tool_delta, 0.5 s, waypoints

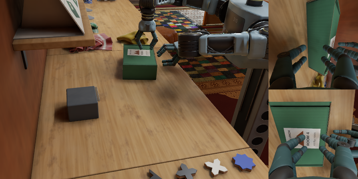R 73 480 1179, 0 100 -1, 100 0 3, 39, tips 18 -28 131, 19 27 131, -19 25 131, -19 -25 131. L 161 543 1169, -85 52 -2, -52 -85 -1, 43, tips 18 33 132, 19 -26 131, -19 -26 131, -19 31 132. Base. Camera 1396, 2 53 85, 100 -3 0

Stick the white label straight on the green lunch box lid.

R597501447500500501512t501494500i500507500m500508500r500492500 L613536467536501500508t500500500i500493500m500493500r500502499 B499501500
